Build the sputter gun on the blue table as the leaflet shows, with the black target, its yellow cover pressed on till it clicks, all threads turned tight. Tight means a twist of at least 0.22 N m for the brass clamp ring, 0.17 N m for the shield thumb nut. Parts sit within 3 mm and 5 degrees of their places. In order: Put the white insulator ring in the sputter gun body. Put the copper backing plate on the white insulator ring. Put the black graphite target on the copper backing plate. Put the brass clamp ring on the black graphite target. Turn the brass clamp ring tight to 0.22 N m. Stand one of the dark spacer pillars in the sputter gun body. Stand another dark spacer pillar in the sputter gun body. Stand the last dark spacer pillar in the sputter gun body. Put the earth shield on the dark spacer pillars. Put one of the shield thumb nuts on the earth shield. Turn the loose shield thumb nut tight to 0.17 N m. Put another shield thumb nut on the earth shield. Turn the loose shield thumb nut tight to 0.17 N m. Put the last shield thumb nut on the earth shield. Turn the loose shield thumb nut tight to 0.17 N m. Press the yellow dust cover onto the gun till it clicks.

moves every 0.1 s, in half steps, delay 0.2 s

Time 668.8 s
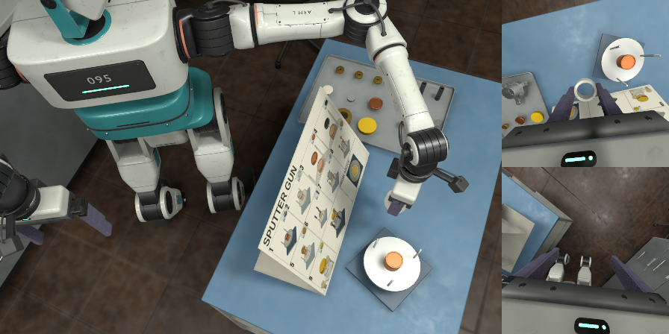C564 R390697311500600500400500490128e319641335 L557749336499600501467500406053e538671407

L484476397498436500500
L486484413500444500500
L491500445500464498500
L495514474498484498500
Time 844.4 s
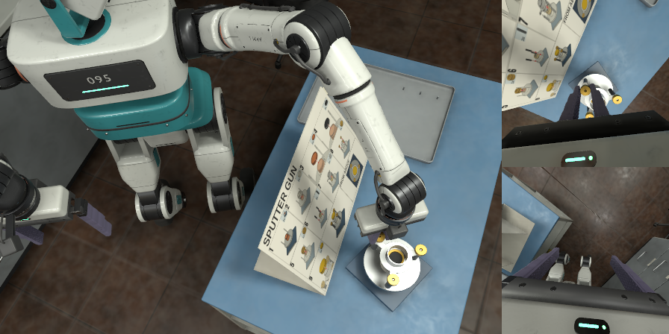C564 R390697311500600500400500490128e319641335 L545748320500600500597500524024e510635369

L498508500500478500500e508508503
L500514502500482500500e508510499
L500518502500492500500e505510495
L500518500
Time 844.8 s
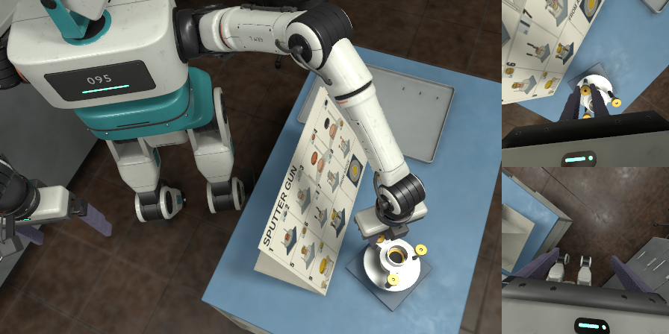C564 R390697311500600500400500490128e319642335 L544750320500600500594500535024e511636369

L500516498500498500500
hold
L500504500500500500500
hold
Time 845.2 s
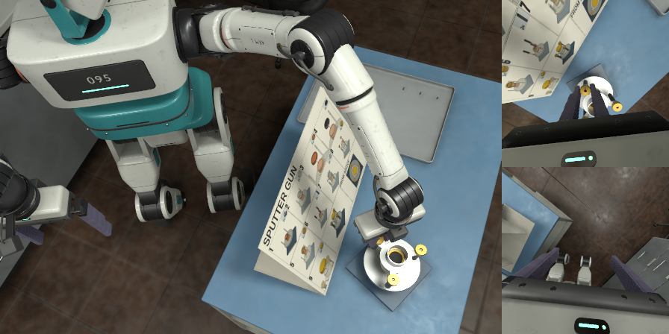C564 R390697311500600500400500490128e319641335 L545753320500600500593500536024e512638368

hold
L500506500500550500500
L500506500500600500500
L500506500500618500500e543520539
L500506500500620500500
L500506500500620502500
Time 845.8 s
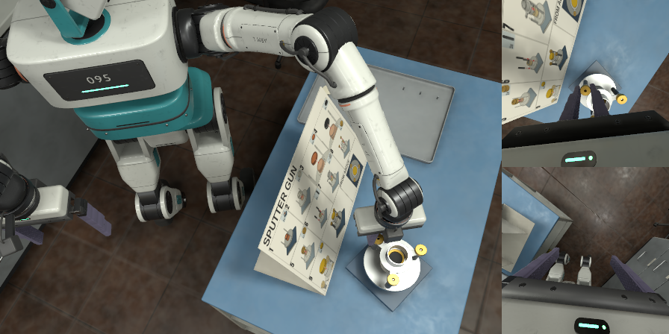C564 R389697311500600500400500490128e319641335 L545753320500600500599500490024e517640373

L500504500500620502500
L500504500500620500500
L498504500498620500500
L498504500500620502500
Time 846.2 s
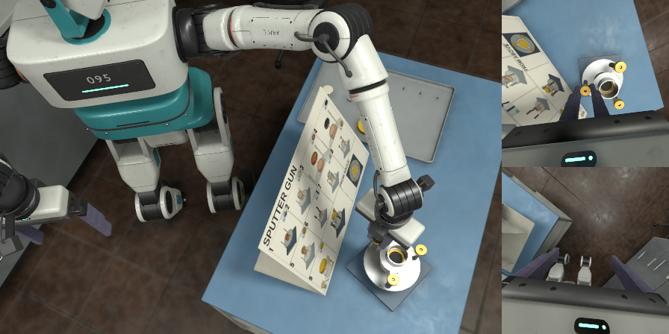C564 R389698311500600500400500490128e319641335 L545753320501600501555500416024e522644378

L498504500500622502500
L498504500500622500500
L498504500500620500500
L498504500500620502500
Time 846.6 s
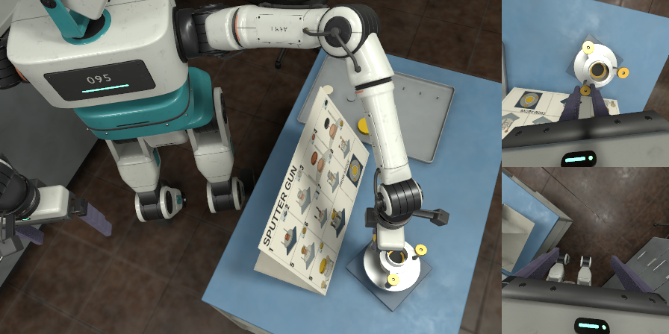C564 R390697311500600500400500490128e319641335 L545753320501600500480500402024e526647381

L498504500500620502500
L498504500500620500500
L498504500500620500500
L498504502500622502500
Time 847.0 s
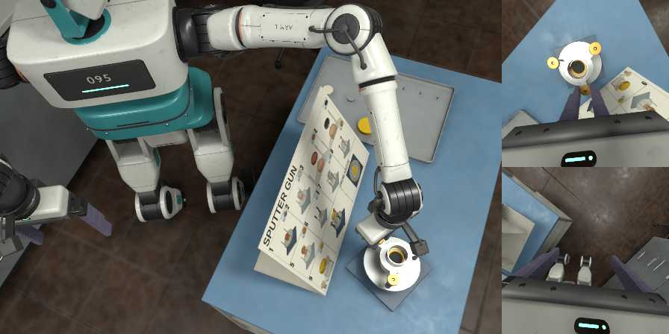C564 R390697311500600500400500490128e319641335 L545753320501600500407501464024e529651385

L498504502500622502500
L498504502500620500500
L498504502500620500500
L500504502500620500500
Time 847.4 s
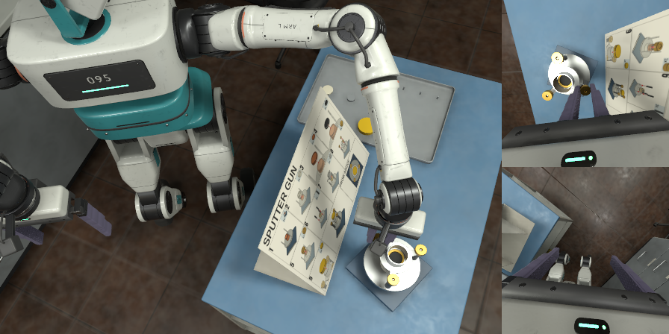C564 R390697311500600500400500490128e319641335 L545753320500600499414500551024e530654387

L500504502502620500500e507520505
L500504502502620500500
L500504502500622500500e500500500
L500504502500622500500
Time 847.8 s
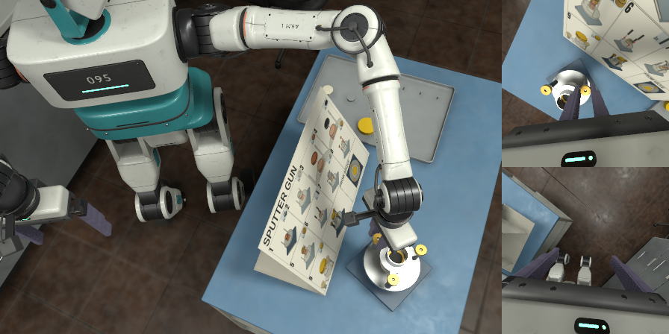C564 R389698311500600500400500490128e319642335 L544753320500600500485500599024e532658388

L500504502500612500510
L500504500500570500507
hold
hold
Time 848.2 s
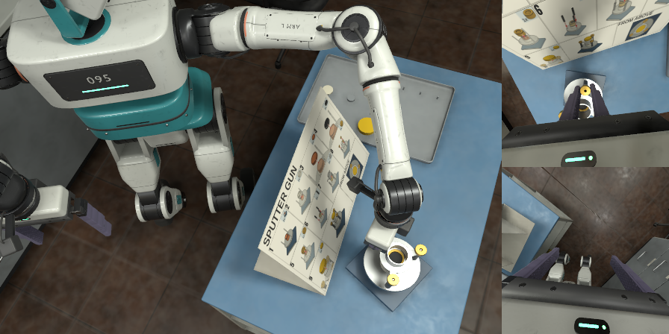C564 R390697311500600500400500490128e319641335 L544753320500600500563501578024e532658388

L500500500500492500500
L500498500500452500500
L500498500500408500500
L500500498500388500500
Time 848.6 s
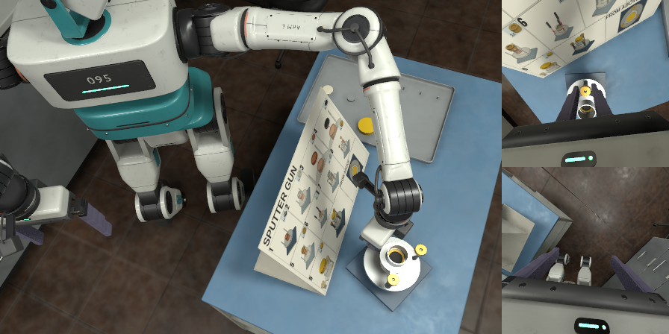C564 R390697311500600500400500490128e319641335 L544754320500600500561500579031e532657388

L500500498500384500500
L500498500500382500500
L500498500500384500500
L500500500500384500500
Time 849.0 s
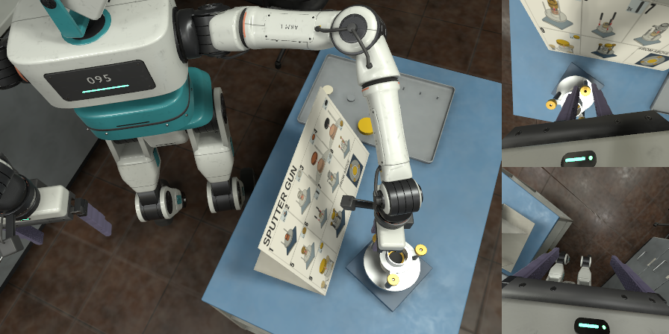C564 R390697311500600500400500490128e319641335 L545753320500600500483500599031e530654386

L500500500500384500500
L500500500500384500500
L500500500500384500500
L500500500500384500500
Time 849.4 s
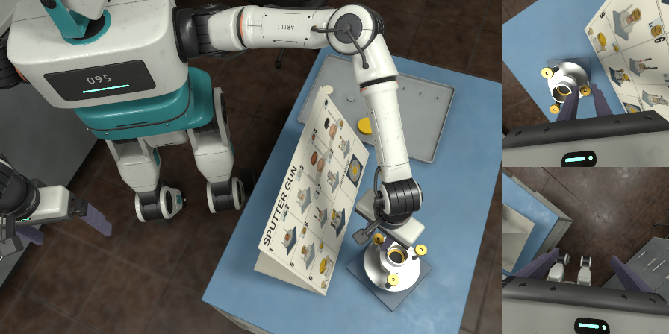C564 R390697311500600500400500490128e319641335 L544753320500600500413500550031e528650384

L500500500500384500500
L500500500500384500500
L500498500500384500500
L500498500500384500500
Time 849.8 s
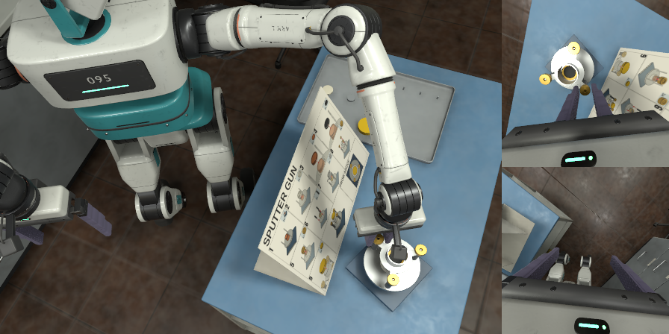C564 R390697311500600500400500490128e319641335 L544753320500600500406500466031e525646381

L500500500500384500500
L500500500500384500500
L500500500500384500500
L500500500502384500500e486492487
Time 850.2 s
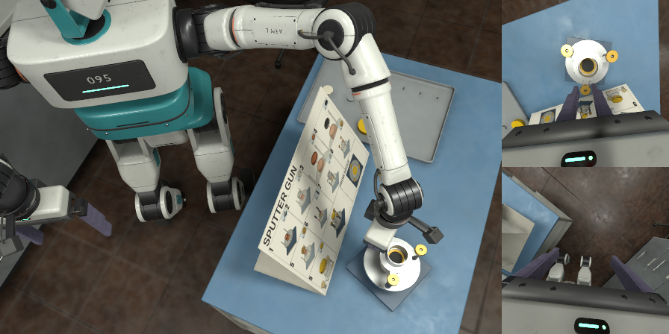C564 R390697311500600500400500490128e319641335 L544753320500600500466500406031e521642376

L500500500502384500500e498500498
L500500500500384500500e502502502
L500500500500384500500e502502504
L500500502500384500500
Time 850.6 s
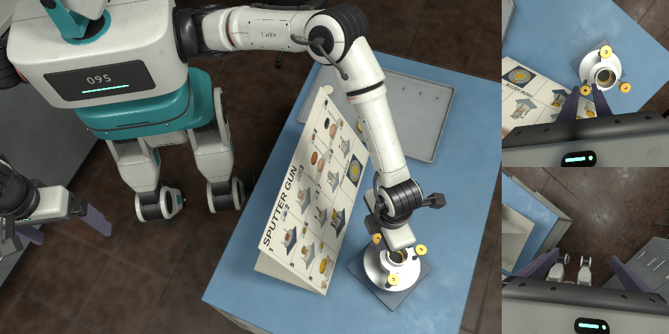C564 R390697311500600500400500490128e319641335 L545753320500600500551500414031e519641375

L500500500500392500482
L500500500500432500500
L500500500
hold
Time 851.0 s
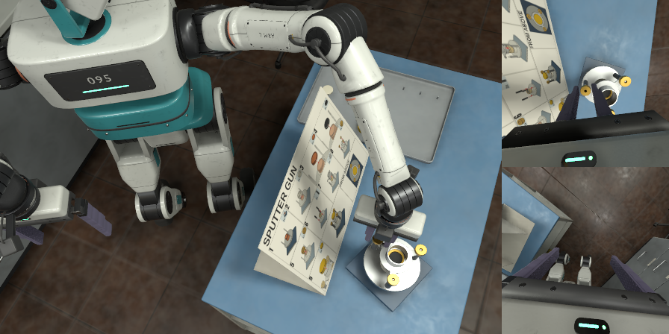C564 R390697311500600500400500490128e319642335 L544753320500600500597500477030e516640372

L500500500502508500500
L500500500502548500500e516510514
L500500502500592500500
L500500500498612502500
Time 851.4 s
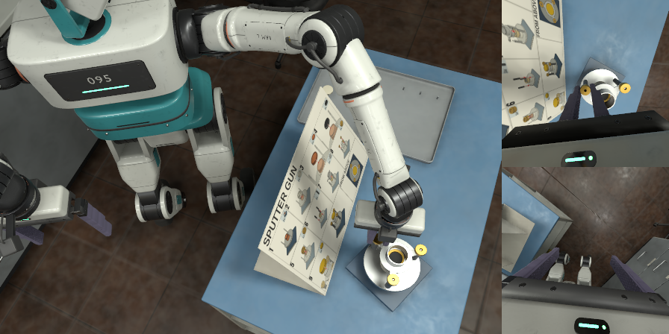C564 R390697311500600500400500490128e319641335 L545753320501600501597500475024e517641373

L500500500500616502500
L500500500500616500500
L500500500500616500500
L500500500500616500500
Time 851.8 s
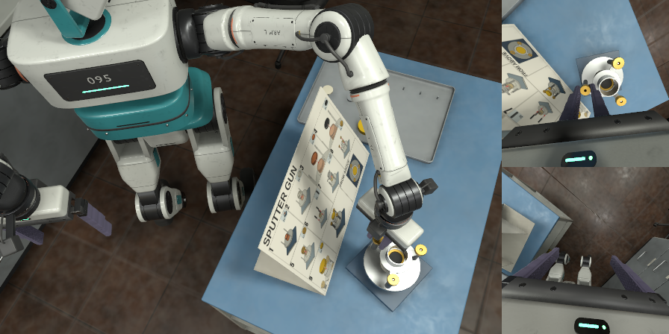C564 R390697311500600500400500490128e319641335 L545753320500600501546500411024e523644378

L500500500498616500500
L500500500500616500500
L500500500500616500500
L500500500500616500500
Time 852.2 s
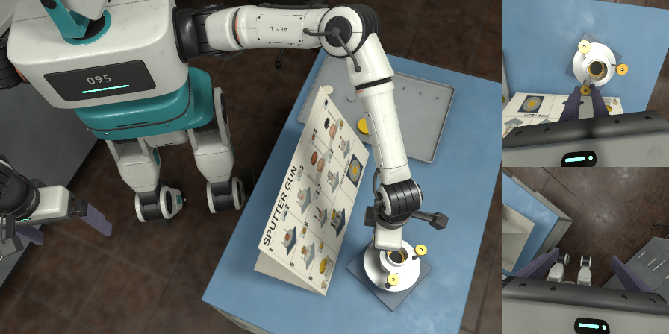C564 R390698311500600500400500490128e319641335 L545753320501600500472500404024e526647382

L500500500500618500500
L500500500500618502500
L500500500500616502500
L500500500500616500500
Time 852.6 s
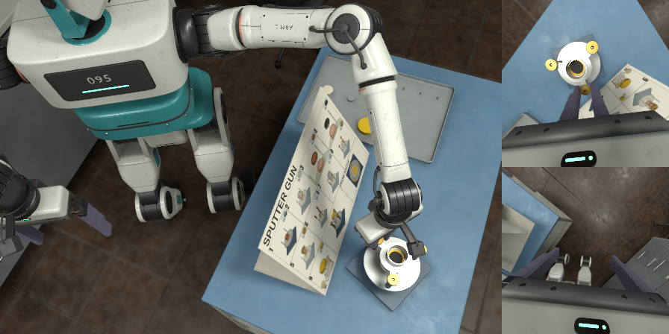C564 R390697311500600500400500490128e319641335 L545753320501600500404500471024e529652385

L500500500500616500500
L500500500500616500500e509518511
L500500500500616500500
L498500500500616500500
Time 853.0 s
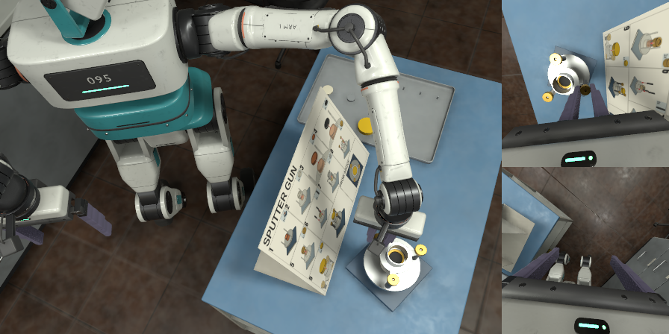C564 R390697311500600500400500490128e319641335 L545753320500600500411500545024e530654386

L498500500500616500500
L498500500500616500500e500500500
L498500500500616502500
L498500500500618500500
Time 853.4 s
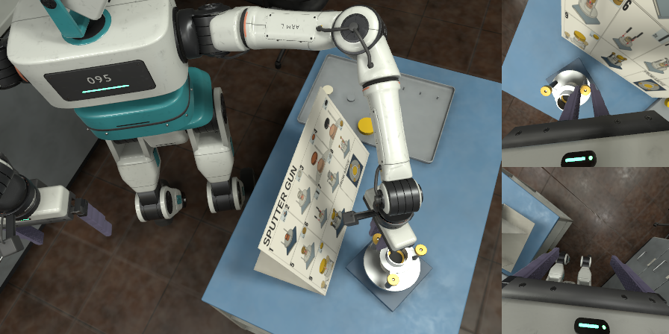C564 R390698311500600500400500490128e319641335 L545753320500600500488500599024e531657388

L498500500500610500510
L498500500500568500507
hold
hold
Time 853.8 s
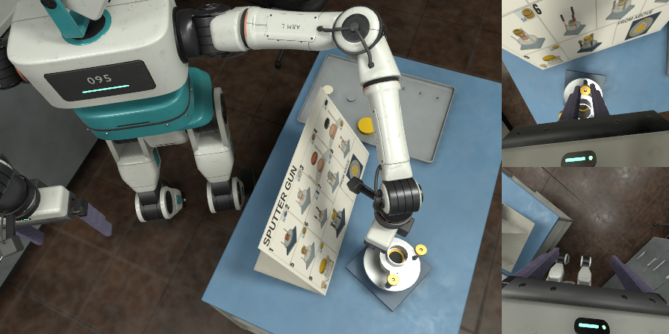C564 R390697311500600500400500490128e319641335 L545753320500600500559500581024e532657388

hold
L502500500500500500500
hold
hold
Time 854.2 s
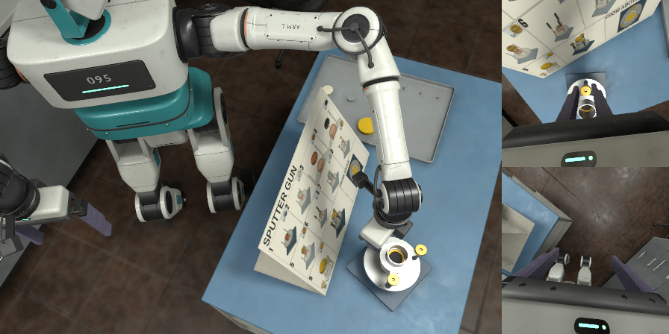C564 R390697311500600500400500490128e319641335 L544753320500600500567500575031e532658388

hold
L500500500500452500500e493484491
L500500500500402500500
L500498500500384500500
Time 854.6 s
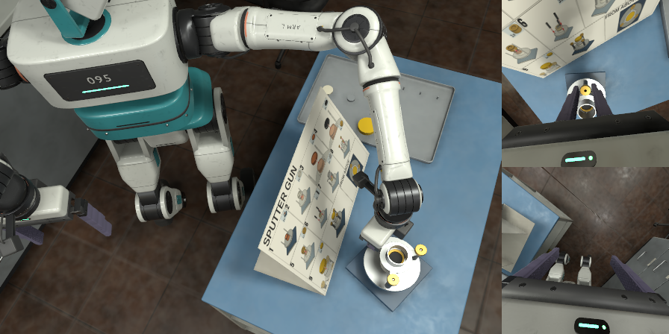C564 R390697311500600500400500490128e319641335 L545753320500600500556500583031e531656388

L500500502500384500500
L500500500500384500500
L500500500500384500500
L500500500500384500500
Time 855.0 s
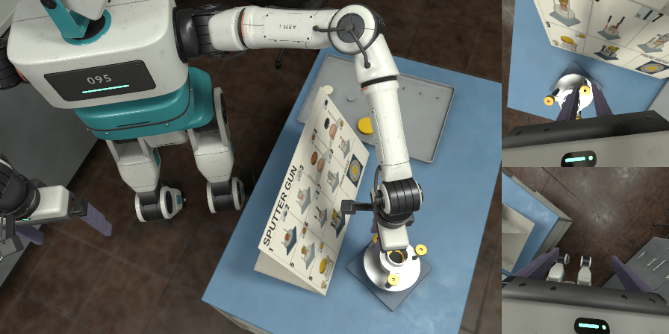C564 R390697311500600500400500490128e319641335 L545753320500600500472500596031e529653386

L500500500500384500500
L500500498498384500500
L500500500500384500500
L500500500500384500500
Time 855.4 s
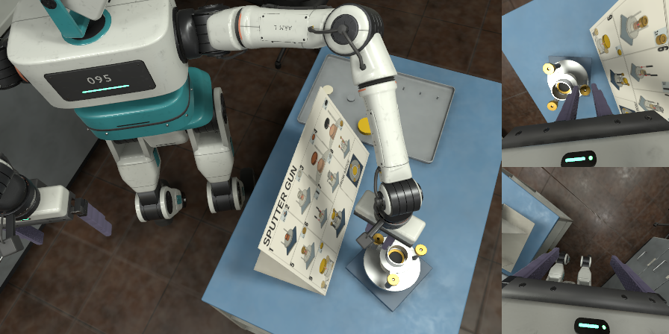C564 R390697311500600500400500490128e319641335 L545753320500600500408500540031e527649383

L500500500500384500500e488486487
L500500500500384500500
L500500500500384500500
L500500500500384500500
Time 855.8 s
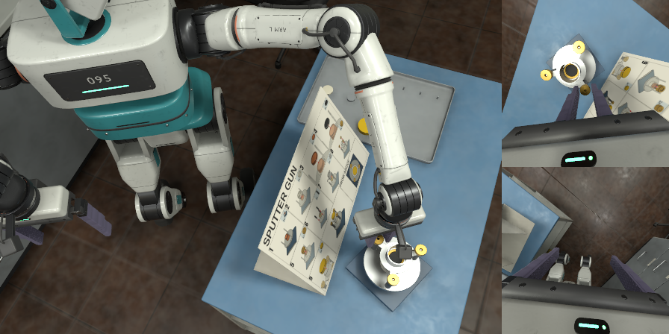C564 R390697311500600500400500490128e319641335 L544753320500600500406500466031e525646381

L500500500500384500500
L500500500500384500500
L500500500500384500500e488492487
L500500500502384500500e498500498
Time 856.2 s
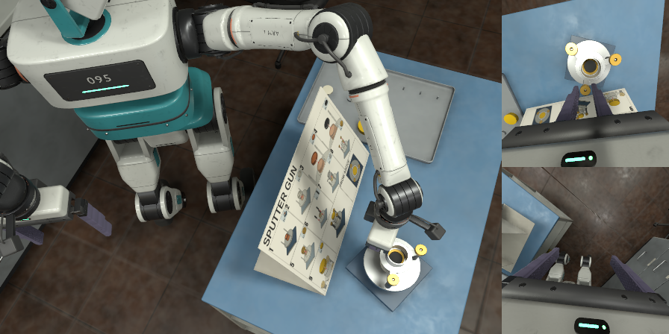C564 R390697311500600500400500490128e319641335 L545753320500600500477500403031e519641375

L500500502502384500500e500502498
L500500502500384500500e500500502
L500500500500384500500e502502504
L500500500500384500500
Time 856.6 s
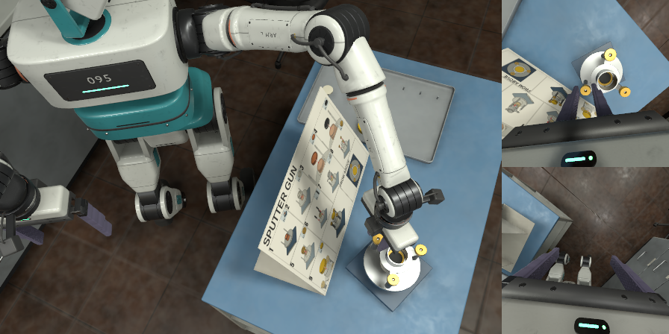C564 R390698311500600500400500490128e319642335 L545753320500600500560500420031e519641375

L500500500500392500482
L500500500500432500500
L500500500500476500500
hold
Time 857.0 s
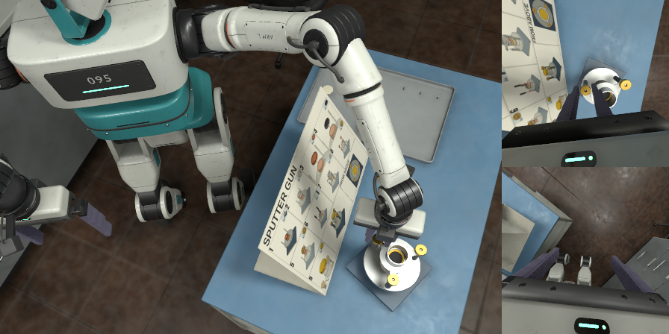C564 R389697311500600500400500490128e319642335 L544753320500600500598500480031e516640372

L500500500500500500500
hold
L500500500500508500500
L500500500500548500500e516508514
L498500500500592500500
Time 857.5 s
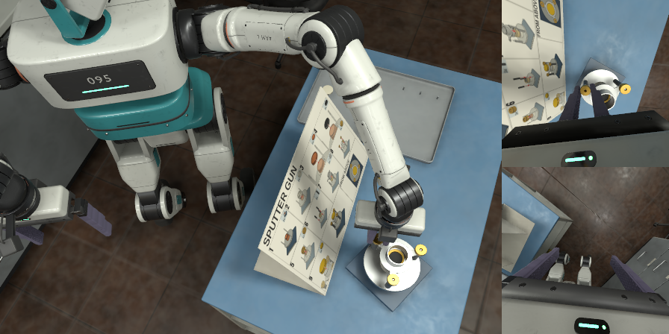C564 R390697311500600500400500490128e319642335 L545753320500600500598500481024e516640372

L498500500500614500500
L498500500500616500500
L498500500500616500500
L498500500500616500500
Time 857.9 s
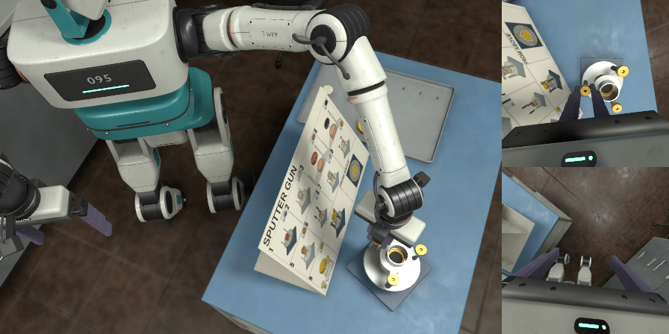C564 R390697311500600500400500490128e319641335 L545753320500600501564500423024e521643377

L498500500500616502500
L498500500500616502500
L498500500500616502500
L498500500500616500500
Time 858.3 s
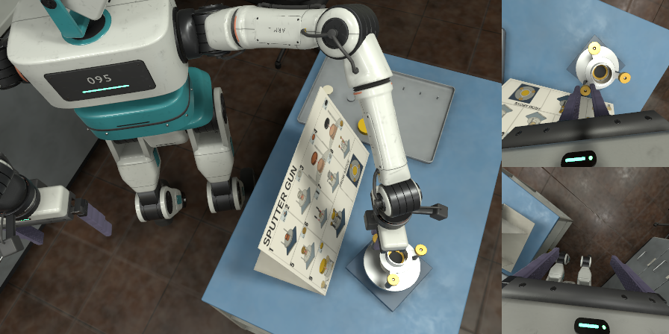C564 R390697311500600500400500490128e319641335 L545753320501600500483500402024e525647381

L498500500500616500500
L498500502500616502500
L498500502500616502500
L498500502500616500500
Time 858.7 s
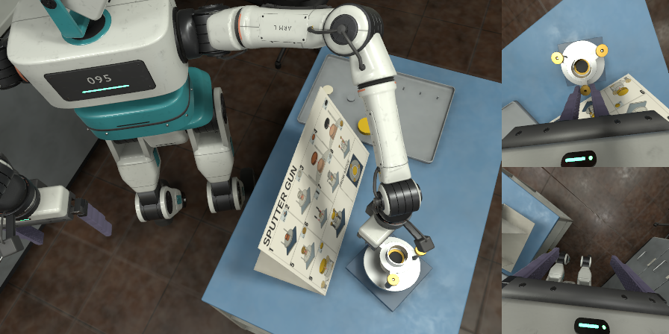C564 R390697311500600500400500490128e319641335 L545753320501600500413501450024e528651384

L498500502500618500500e512520513
L498500502500616500500
L500500502500616500500
L500500502502616500500
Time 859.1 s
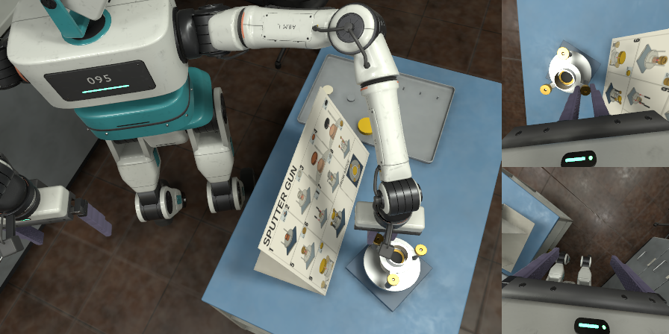C564 R390698311500600500400500490128e319642335 L545753320500600499406501535024e530654387

L500500502502616500500
L500500502500616500500
L500500502500616500500
L500500500500618500500
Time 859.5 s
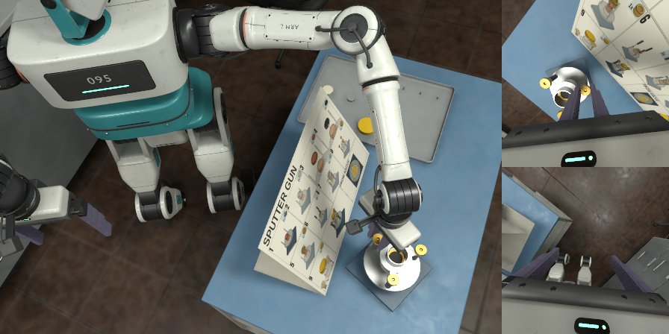C564 R390697311500600500400500490128e319641335 L544753320500600500466500594024e531657388

L500500500500618500500
L500500500500608500510
L500500500500566500507
L500500500500524500500
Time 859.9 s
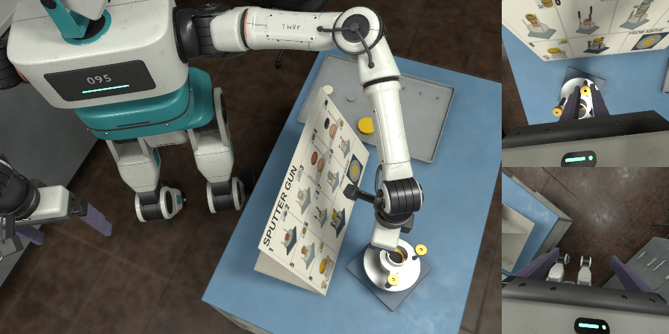C564 R390697311500600500400500490128e319641335 L544753320499600500551500586024e532658389

hold
hold
hold
L500500500500492500500e498494496
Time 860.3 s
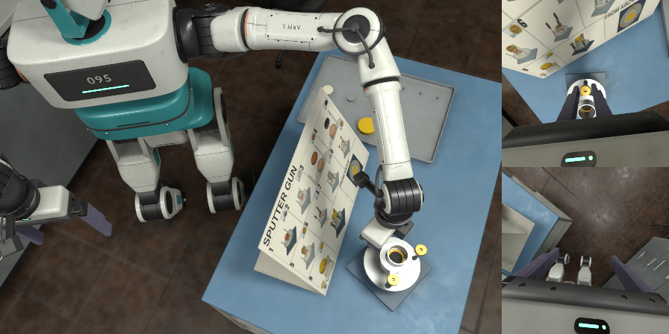C564 R390697311500600500400500490128e319641335 L544753320499600500567500574031e532658389

L500500500500452500500e491478489
L500500500500408500500
L500498498500388500500
L500500500500384500500
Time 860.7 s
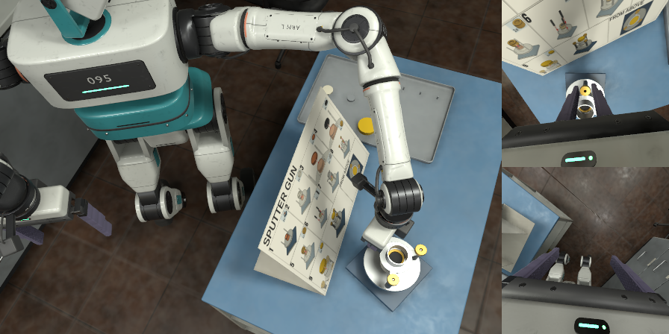C564 R390698311500600500400500490128e319642335 L545754320499600500555500584031e531656388

L500500500500384500500
L500500500500384500500
L500500500500384500500
L500498498500382500500
